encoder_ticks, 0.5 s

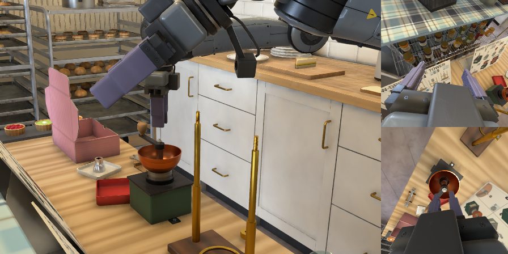R joints -8 6 0 101 68 -96 134, 338 -347 239, 0 0 -100, 35 94 0, 24. L joints -20 -4 -9 132 1 -63 -10, 454 158 445, 75 -16 -64, -21 -98 0, 94. Torso joints 735. Base. Camera 469 706 564, -18 -93 -31, -98 19 1
1955,2114,2043,3193,2826,955,3569,24,1820,2000,1951,3550,2058,1330,1939,94,735,0,0,2048

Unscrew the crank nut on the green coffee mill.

1996,1990,2167,3114,2812,1075,3640,24,1820,2000,1951,3551,2058,1329,1939,94,735,0,0,2048
